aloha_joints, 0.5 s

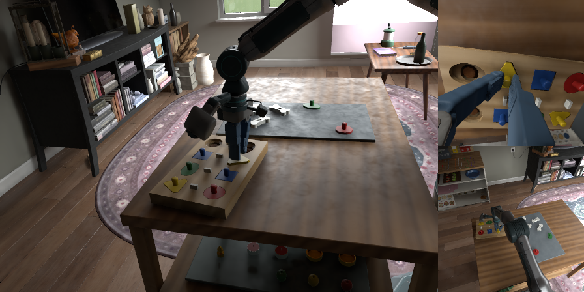R joints -9 54 71 4 53 24, 712 128 56, 2 6 -100, 29 95 7, 15. Torso joints 153. Base. Camera 483 920 529, 29 -83 -47, -96 -28 -8
[-0.164, 0.937, 1.241, 0.075, 0.927, 0.418, 0.16, 0.153, 0.000, 0.000, 0.000]

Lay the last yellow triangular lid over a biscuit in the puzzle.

[-0.165, 0.946, 1.240, 0.075, 0.919, 0.417, 0.14, 0.153, 0.000, 0.000, 0.000]
